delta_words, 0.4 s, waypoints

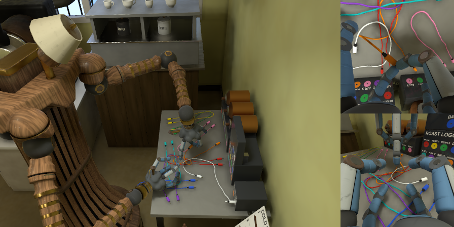R -43 1231 1011, 69 5 72, 48 70 -52, 75, tips 0 -47 179, 47 0 179, 0 47 179, -47 0 179. L 82 1194 1143, 15 98 15, -72 0 69, 0, tips 0 9 163, 114 0 178, 0 -8 162, -114 0 178. Base. Camera 1328, -3 64 77, 100 5 0

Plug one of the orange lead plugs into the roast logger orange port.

R right 21 up 6 away 23 close 19t500511500i490500500m500490500r510500500 L right 0 tipaway 0t500487488i501500499m500518484r500500500 B500500500
